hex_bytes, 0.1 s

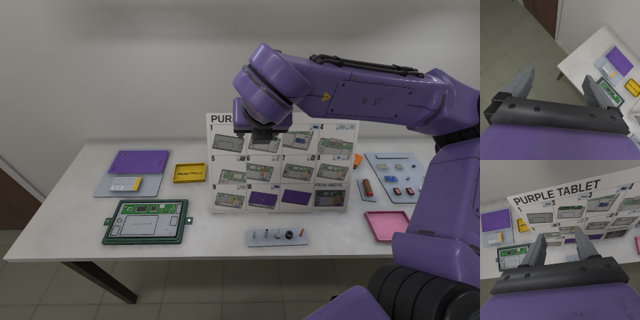R 35 294 372, -1 81 59, 100 1 2, 56. L -548 247 111, -41 77 49, 77 0 64, 94. Base. Head -26 46. Camera 600, 0 72 70, 100 0 0

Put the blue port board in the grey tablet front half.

812931808800800800682800800800800800800000800800800800800
